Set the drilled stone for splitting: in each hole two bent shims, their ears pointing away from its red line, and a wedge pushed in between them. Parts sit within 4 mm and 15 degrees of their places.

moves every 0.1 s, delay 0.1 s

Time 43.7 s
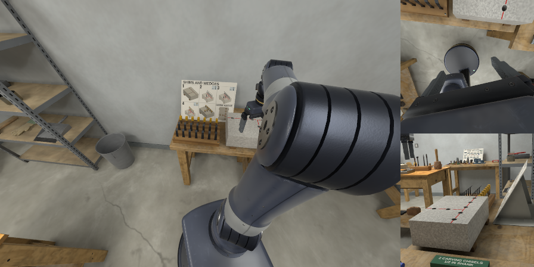C547 R564602353501600499596500527110e536525276

hold
B503501495
B511505483
B522509466
B533513451
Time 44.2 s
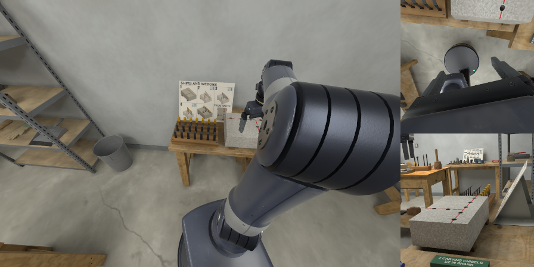C547 R564602354500600500596500527110e536525275

B540515441
B544516435
B544516433
B542516436
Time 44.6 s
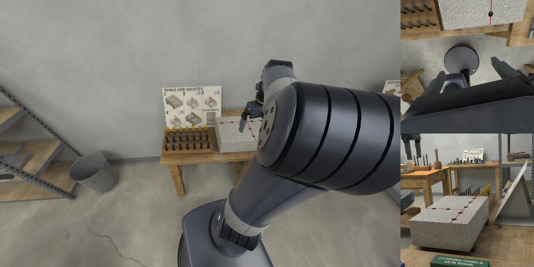C547 R564602353501600500596500527110e538525274

B537514444
B529511456
B518507472
B508504487
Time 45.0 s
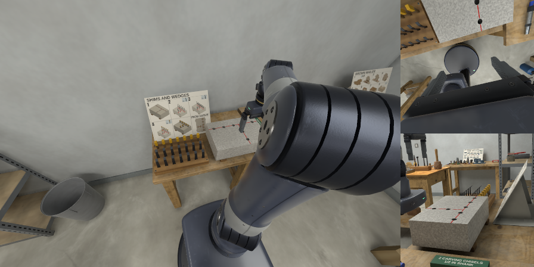C548 R564602353501600499596500527110e537525274

hold
hold
hold
hold
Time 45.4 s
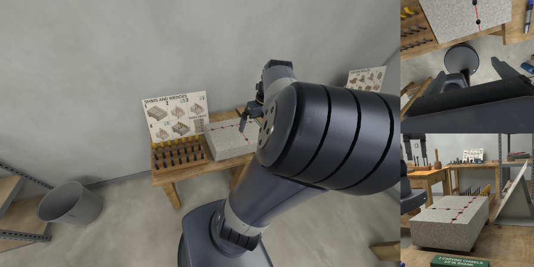C547 R564602353501600499596500527110e536525276

R475505504500500500460
R450512507501500501460
R441519508500500501460
R443525508500500500460
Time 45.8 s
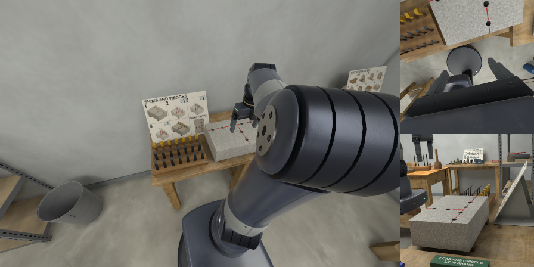C547 R550605356500600500596500527091e536525275

R447531508500500500460
R450535507500500501460
R453540507500500501460
R455545507500500501466
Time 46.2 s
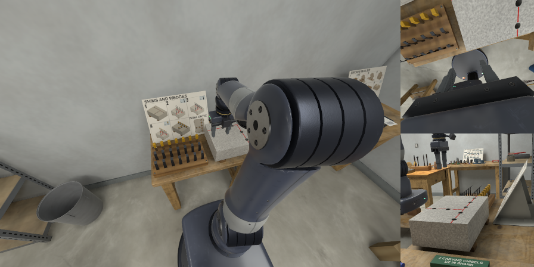C547 R528619359501600500596499527055e534526281

R460548506
R464549505
R472542504
R481532503
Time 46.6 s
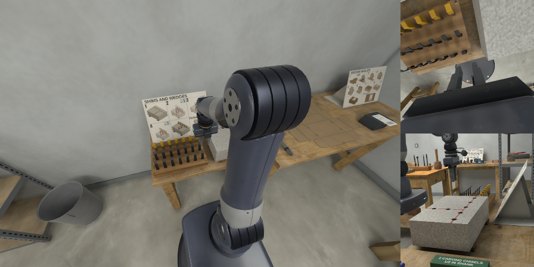C547 R511639361501600500596500527025e529528295

R491518501
R498506499
R500501499
hold
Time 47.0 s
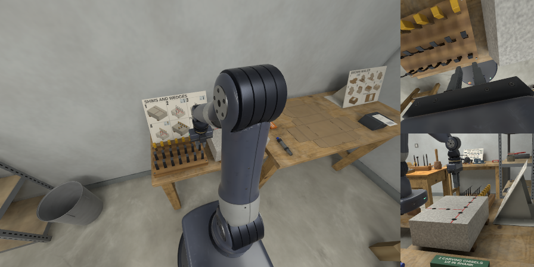C547 R507646362500600500596500527025e526531302

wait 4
R502499499
hold
hold
hold
R505514501500501500500
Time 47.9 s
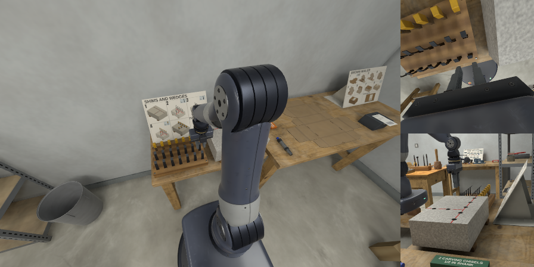C547 R508646362500600500596500527025e526531301

R510529503
R508533503500501500500
R503529500
R500522499
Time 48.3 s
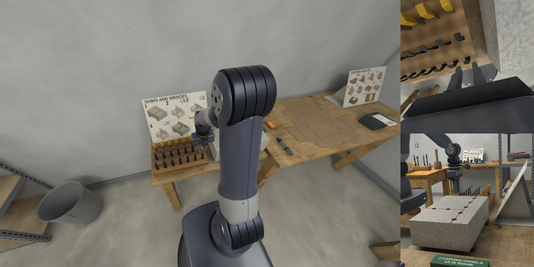C548 R510656363500600500597500526025e525534308

R500516500501500500474
R501508500
R501502499500500500500
hold
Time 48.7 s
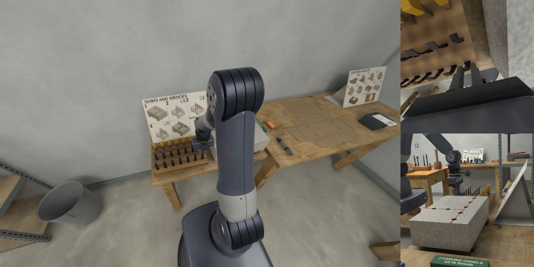C548 R510663363500600500597500526014e523536314

R500496499
R500479500
R501460500
R506447503
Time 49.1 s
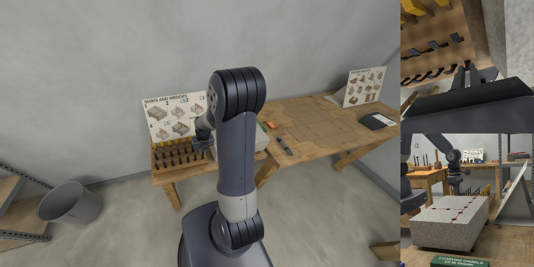C548 R510660363500600500597500526013e524535311

R513442508
R523445516
R532454523500499500500
R540463529
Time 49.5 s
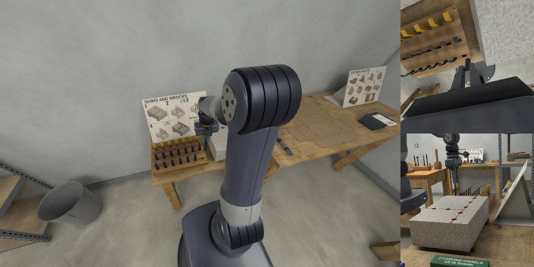C547 R515636367500600500597500526013e529529298

R545472533
R549483535
R551492536
R552497537
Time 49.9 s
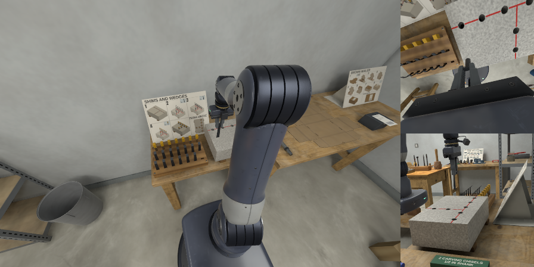C547 R534624380499600500596501527013e535531303

R551499537
R551500537
R551501537
R550501536
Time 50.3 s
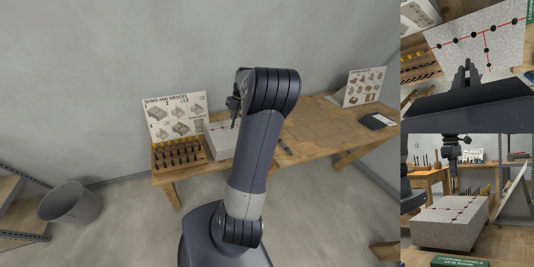C548 R557623397499600500596501527013e543538317

R550501536500499499500
R551501537
R549502536
R541503529501500500500
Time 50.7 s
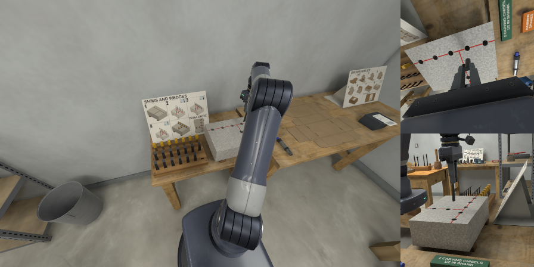C548 R579623413500600499596500527013e554552333

R530503521
R515501511
R504500503
hold
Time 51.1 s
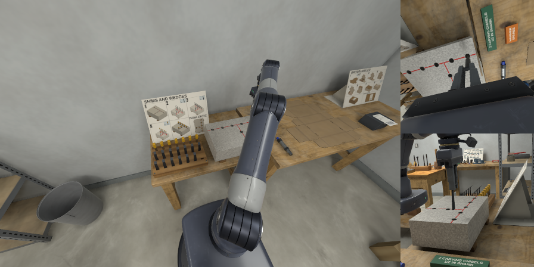C548 R592625422500600499596501527013e562568343

R499499499
hold
hold
hold
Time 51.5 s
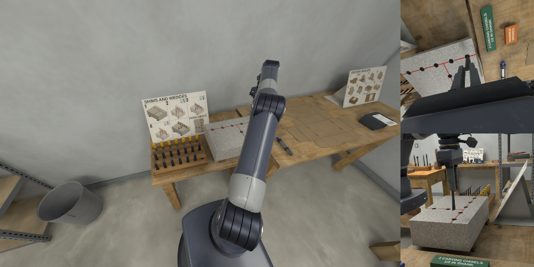C548 R592625422500600500596500527013e562568344

hold
R499498498
hold
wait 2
R499512498501501499500
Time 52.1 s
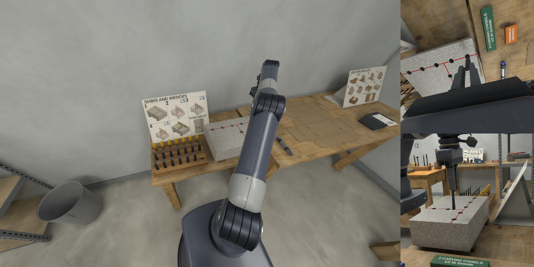C548 R592625422500600500596500527013e562567343

R498524498501503499500
R498525498
R500522499
R500525499
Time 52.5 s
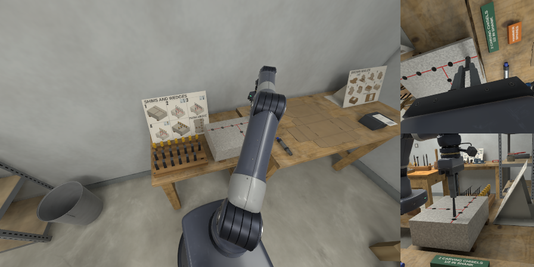C548 R592633422501600500597499525013e561566343

R500530499
R499530500
R499526500
R500517500
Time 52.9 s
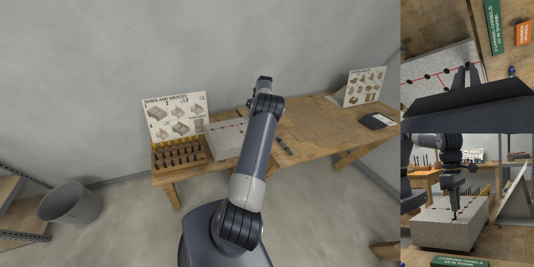C548 R592646422501600500597499525013e562569344

R500509499
R500503499
R500500499
hold
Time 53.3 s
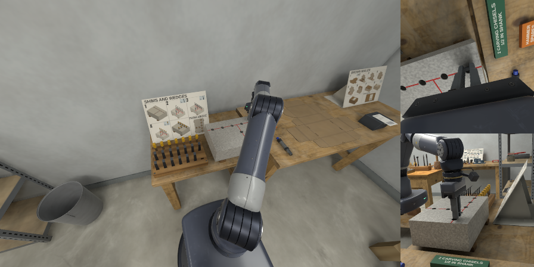C548 R591651422501600500597499525013e562570345

hold
R500500499500500500512
hold
hold
hold
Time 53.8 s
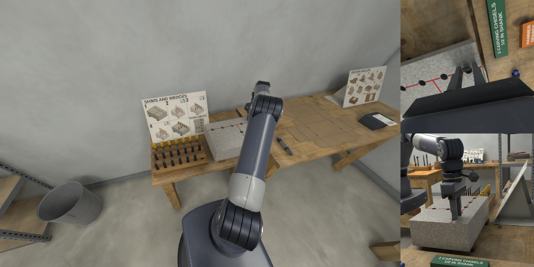C548 R591651422501600500597499525025e562571345

R500490499
R500476499
R488473491500500501500
R468484477
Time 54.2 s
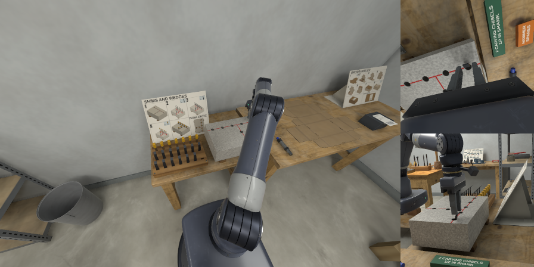C548 R591645422501600501597499525025e562569344

R453494467
R450498464
R449500465
R449501465
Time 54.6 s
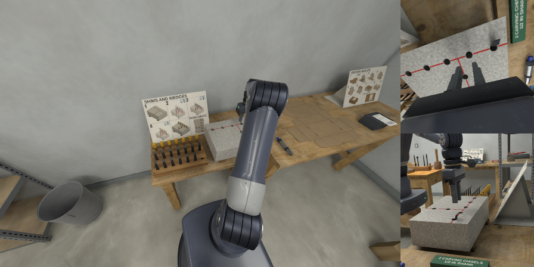C548 R572643409500600501597500525025e552553334

R450502464
R450502464
R450502465
R450503465499499500500
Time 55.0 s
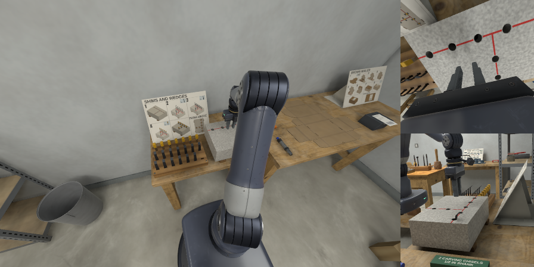C548 R550644394500600501597500525025e542541323

R450504465
R450504465
R451505465
R451506465
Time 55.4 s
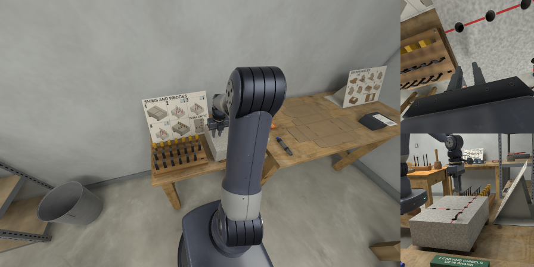C548 R528646379501600500597499526025e533535313

R450509466
R451511467
R457513470
R469516478
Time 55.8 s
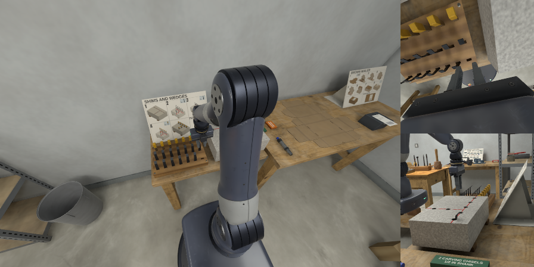C547 R506650364501600501597499526025e525533306

R482514487499499501500
R493507495
R500501499500500501500
R501500500
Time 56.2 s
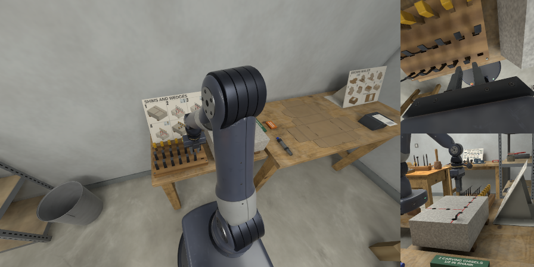C547 R499655359500600500596500527025e521533306

hold
hold
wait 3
R502500501
hold
